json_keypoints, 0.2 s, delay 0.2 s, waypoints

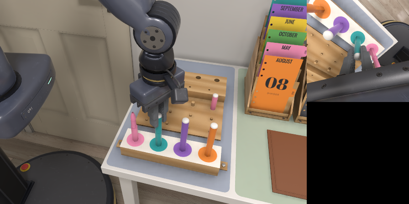R 503 -56 125, 0 0 -100, -68 -74 0, 15. Base. Camera 535 -436 537, -8 72 -69, 100 10 -2
{"arm": {"points": [502.5, -55.8, 245.1, 514.6, -43.4, 125.1, 491.1, -69.1, 125.1]}, "base": [0.0, 0.0, 0.000]}

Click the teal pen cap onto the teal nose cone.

{"arm": {"points": [500.9, -56.3, 236.7, 508.0, -49.4, 116.7, 494.5, -64.1, 116.7]}, "base": [-0.9, -0.4, 0.000]}
